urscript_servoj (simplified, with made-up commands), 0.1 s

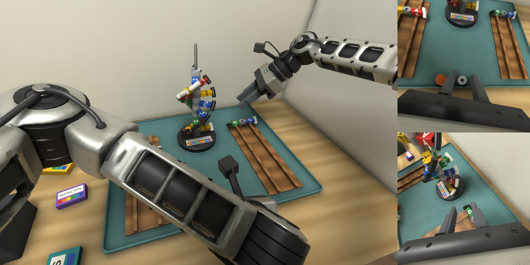R joints 94 51 -101 67 -48 65 -67, 574 -253 127, 19 62 -76, 95 -30 0, 34. L joints 88 -15 -107 113 -131 99 124, 300 -118 57, 64 -8 -76, -12 -99 0, 34. Torso joints 329. Base. Head -12 42. Camera 122 -18 430, 73 -16 -66, -21 -98 0
right: servoj([1.6417, 0.8870, -1.7572, 1.1727, -0.8342, 1.1267, -1.1717])
right: rq_move(177)
left: servoj([1.5388, -0.2700, -1.8590, 1.9790, -2.2928, 1.7301, 2.1701])
left: rq_move(176)
set_torso([0.329])
set_base([0.000, 0.000, 0.0000])
set_head([-0.2102, 0.7263])

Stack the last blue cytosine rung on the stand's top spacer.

right: servoj([1.5407, 0.7961, -1.7229, 0.9391, -0.7911, 1.2407, -1.4058])
set_base([0.000, 0.000, 0.0001])
